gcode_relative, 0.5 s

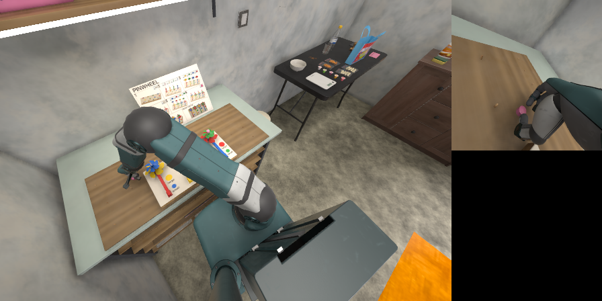R 511 399 18, 0 0 -100, 76 64 0, 11, tips 17 28 106, 17 66 108, 7 44 74. Base. Camera 1 138 752, 48 -27 -84, -49 -87 0

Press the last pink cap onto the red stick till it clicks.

G91 G1 X-1.7 Y3.1 Z-9.9 A0.0 B0.0 C0.0 S3.9
M100 (thumb) 0.1 5.1 -0.1
M100 (index) 0.4 -4.9 0.0
